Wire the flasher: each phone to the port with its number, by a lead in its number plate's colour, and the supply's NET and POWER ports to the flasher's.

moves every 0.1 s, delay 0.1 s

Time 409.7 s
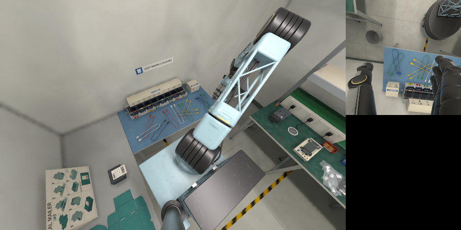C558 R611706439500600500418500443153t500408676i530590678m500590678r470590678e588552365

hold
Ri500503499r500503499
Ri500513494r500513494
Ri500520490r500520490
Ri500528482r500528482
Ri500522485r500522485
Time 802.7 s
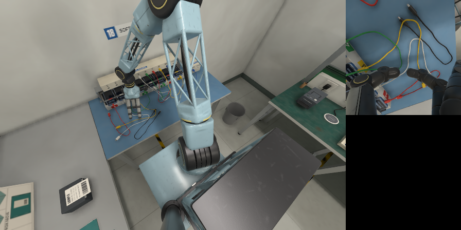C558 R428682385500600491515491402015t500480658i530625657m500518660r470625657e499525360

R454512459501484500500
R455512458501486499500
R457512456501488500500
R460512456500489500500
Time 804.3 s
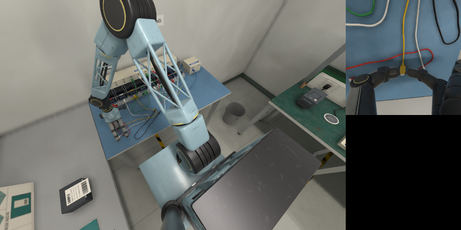C558 R401698355503600493544492410015t500480658i530625657m500518660r470625657e467535357

R504516501
R501513500
R500510500
R500505500
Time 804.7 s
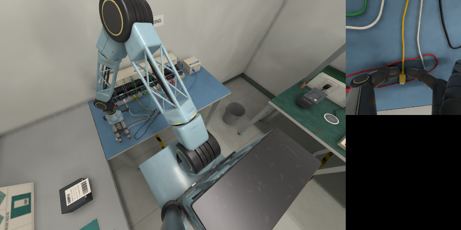C558 R402705355504600493544492410015t500480658i530625657m500518660r470625657e464539359

hold
hold
Rt500503500m500498500
Rt500506500m500495500
hold
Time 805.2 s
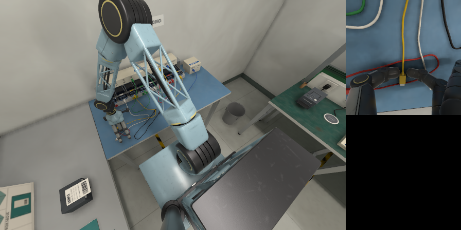C558 R402706355503600493543492410014t500480658i530625657m500518660r470625657e464539359

Rm500495500
Rt500504500m500495500
Rm500495500
Rt500504500m500495500
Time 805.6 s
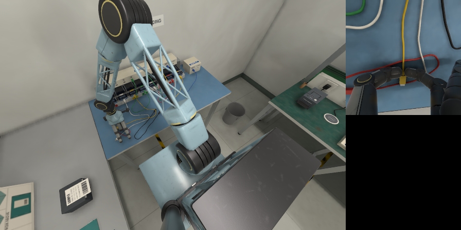C558 R402706355503600493544492410003t500485658i530625657m500512660r470625657e464539359

Rt500499500m500499500
Rt500503498i500498502m500494497r500497502
Ri500497503r500495504
Rt500504498i500496503r500494505
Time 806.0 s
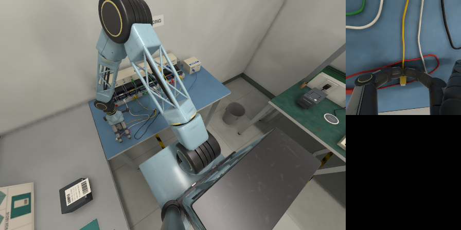C558 R402706355503600493544492410000t500486658i530625657m500510661r470624657e464539359

Ri500497503
Ri500498502r500496503
Ri500496503
Ri500498502
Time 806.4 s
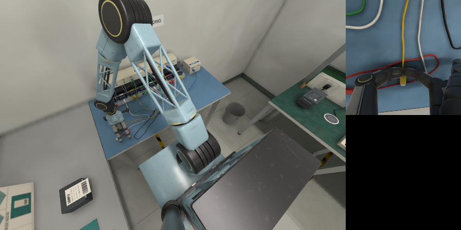C558 R402706355503600493544492410000t500487658i530621660m500509660r470618662e464539359

R500498500
R500495500
R500487500
R500480500
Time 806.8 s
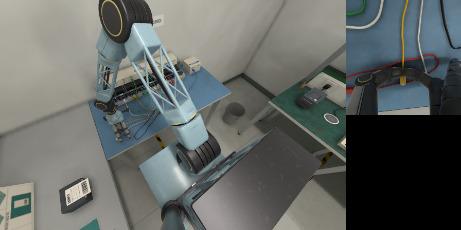C558 R403705355503600493544492410000t500487658i530618663m500509660r470616663e464539359

R500475500
R500477500
R500485501
hold
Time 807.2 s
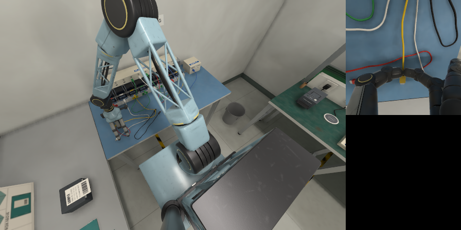C558 R402696355503600494544493410000t500487658i530618663m500509660r470616663e469534356

hold
hold
R503495511500506501500
R506490524500512501500
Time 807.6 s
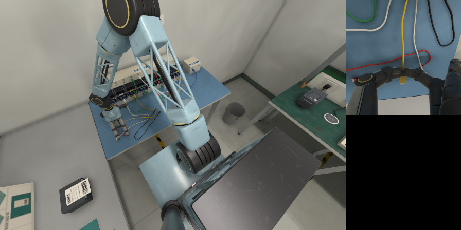C558 R403695355503600493544492410000t500487658i530618663m500509660r470616663e470533356

R510484537499520502500
R512481542499527503500
R514480543500532503500
R514480540500533503500
